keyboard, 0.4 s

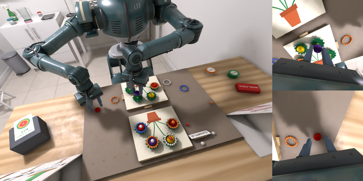R -250 520 381, 0 100 1, -80 0 -61, 43. L -35 475 427, 1 100 1, -91 0 41, 30. Base. Camera 568, -6 74 67, 100 9 0

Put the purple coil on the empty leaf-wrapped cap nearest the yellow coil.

R> f17 w1 L> f24 x8
